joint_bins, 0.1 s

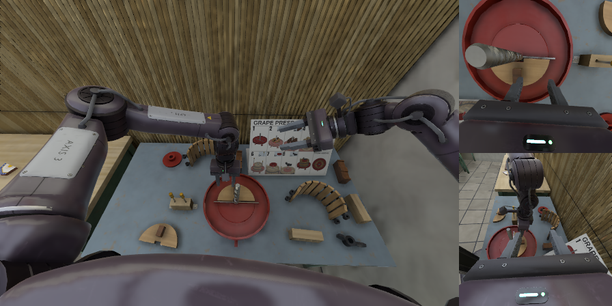R joints 52 64 -38 110 -65 29 -135, 480 -128 390, 10 85 -51, 98 -1 17, 58. L joints 93 18 -112 92 -71 11 -14, 431 53 147, -17 -1 -99, -5 100 0, 50. Torso joints 807. Base. Camera 132 5 732, 62 7 -78, 10 -99 0

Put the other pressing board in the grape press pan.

128 128 128 128 128 128 128 134 131 141 125 143 129 127 126 123 128 128 128 128
